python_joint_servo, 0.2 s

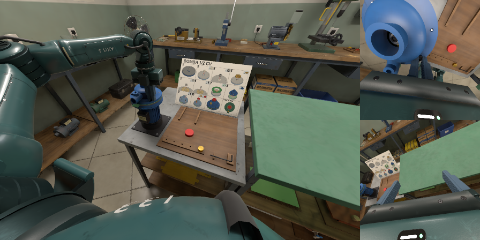R joints 104 120 -36 111 -63 93 10, 214 -502 483, 86 4 -50, -3 -99 -14, 110. L joints 110 53 -104 91 -77 92 44, 493 305 211, 0 -1 -100, 14 -99 1, 9. Torso joints 322. Base. Head 20 42. Camera 107 29 496, 69 26 -68, 35 -94 0
right.servo_j([1.816, 2.101, -0.636, 1.942, -1.107, 1.620, 0.177])
right.gripper.move(0.110)
left.servo_j([1.928, 0.933, -1.817, 1.580, -1.352, 1.610, 0.763])
left.gripper.move(0.009)
torso.move(0.322)
base.move(0.000, 0.000, 0.000)
head.move(0.355, 0.741)

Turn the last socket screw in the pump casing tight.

right.servo_j([1.816, 2.101, -0.635, 1.941, -1.107, 1.620, 0.177])
left.servo_j([1.964, 0.921, -1.869, 1.581, -1.330, 1.583, 1.201])
left.gripper.move(0.024)
head.move(0.353, 0.741)
